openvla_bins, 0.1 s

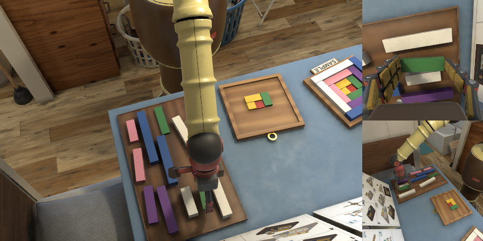R 70 212 1024, 6 55 83, 17 81 -55, 88. Camera 1046, -6 -55 -84

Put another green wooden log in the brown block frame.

137 115 132 129 137 141 155
